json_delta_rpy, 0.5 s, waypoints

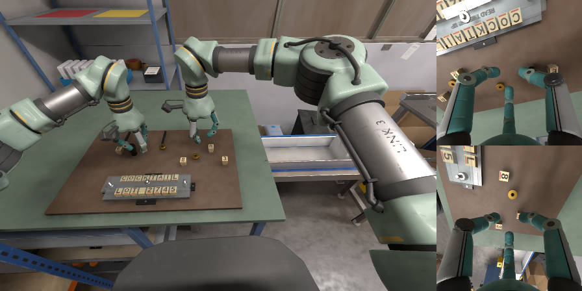R 547 28 1041, 0 0 -100, 92 -38 0, 38, tips 0 -27 147, 24 14 147, -23 13 147. L 542 244 1006, -1 2 -100, -20 98 2, 38, tips 0 27 147, 23 -13 146, -24 -14 147. Base. Head -3 45. Camera 108 -3 1426, 70 -4 -71, -6 -100 0

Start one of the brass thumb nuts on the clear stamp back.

{"right": {"position": {"x": 5.7, "y": 28.8, "z": -73.9}, "rotation": {"roll": 0.1, "pitch": -0.2, "yaw": 28.6}, "thumb": {"thumb_x": 0.0, "thumb_y": 0.3, "thumb_z": 0.0}, "index": {"index_x": -0.6, "index_y": -0.1, "index_z": -0.1}, "middle": {"middle_x": 0.1, "middle_y": -0.1, "middle_z": 0.1}}, "left": {"position": {"x": 19.4, "y": 6.9, "z": -0.3}, "rotation": {"roll": -1.0, "pitch": -0.8, "yaw": 28.3}, "thumb": {"thumb_x": 0.0, "thumb_y": 0.1, "thumb_z": 0.0}, "index": {"index_x": 0.1, "index_y": -0.1, "index_z": 0.0}, "middle": {"middle_x": -0.1, "middle_y": 0.0, "middle_z": 0.0}}, "base": {"forward": -0.1, "left": 0.0, "turn_left": 0.0}}
